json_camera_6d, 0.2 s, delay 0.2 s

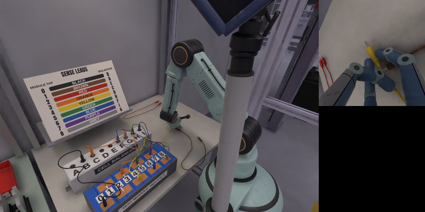R 116 116 1144, 27 27 92, -33 93 -18, 18, tips 0 28 100, 15 6 146, -6 -2 140. Base. Camera 742, 3 -84 -54
{"arm": {"position": [0.116, 0.116, 1.144], "rotation": [0.906, 0.257, -0.338, -0.328, 0.928, -0.176], "gripper": 0.018, "thumb": [0.000, 0.028, 0.100], "index": [0.015, 0.006, 0.146], "middle": [-0.006, -0.002, 0.140]}, "base": [0.000, 0.000, 0.000]}

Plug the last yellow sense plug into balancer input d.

{"arm": {"position": [0.107, 0.044, 1.074], "rotation": [0.873, 0.351, -0.339, -0.432, 0.879, -0.204], "gripper": 0.003, "thumb": [0.000, 0.028, 0.100], "index": [0.002, 0.001, 0.140], "middle": [0.007, -0.001, 0.133]}, "base": [0.000, 0.000, 0.000]}
